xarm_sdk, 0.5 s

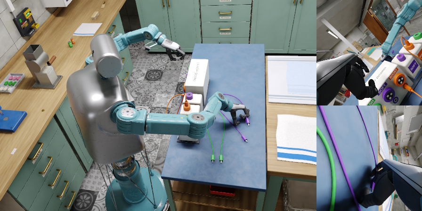R 653 -295 881, 8 -52 -85, 99 14 0, 25, tips 16 19 106, 16 75 108, 7 43 75. L 502 96 1132, 19 -28 -94, -54 77 -34, 14, tips 17 -26 106, 17 -68 107, 6 -44 74. Base. Camera -91 -1164 2158, 23 68 -69, 88 -44 -15
right.set_servo_cartesian([653.5, -295.1, 881.1, 179.7, 31.8, 98.0])
right.set_gripper_position(218)
right.move_thumb(16.1, 19.3, 106.2)
right.move_index(16.5, 74.5, 107.5)
right.move_middle(6.6, 43.3, 74.6)
left.set_servo_cartesian([502.1, 96.4, 1132.0, -160.0, -0.2, -145.2])
left.set_gripper_position(128)
left.move_thumb(16.8, -26.5, 106.2)
left.move_index(17.4, -67.9, 107.2)
left.move_middle(6.4, -44.0, 73.7)
base.move(0.0, 0.0, 0.0)

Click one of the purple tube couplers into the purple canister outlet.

right.set_servo_cartesian([659.0, -296.3, 901.7, 179.6, 31.8, 98.0])
right.set_gripper_position(387)
right.move_thumb(15.0, 5.6, 120.6)
right.move_index(15.4, 86.2, 121.4)
right.move_middle(6.7, 43.1, 74.2)
left.set_servo_cartesian([502.0, 96.3, 1132.0, -160.0, -0.2, -145.2])
left.set_gripper_position(131)
left.move_thumb(17.3, -26.3, 106.0)
left.move_index(17.4, -67.8, 107.2)
left.move_middle(6.5, -44.1, 73.8)
base.move(0.1, 0.2, 0.0)
